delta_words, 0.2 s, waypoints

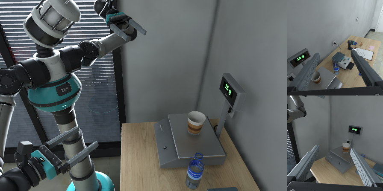R -182 449 409, 62 7 78, 78 5 -62, 80. L -35 251 760, 65 29 -71, -74 1 -67, 80. Camera 891, 0 58 81, 100 0 0

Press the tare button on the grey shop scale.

R down 14 tipaway 0 L down 14 tipaway 0
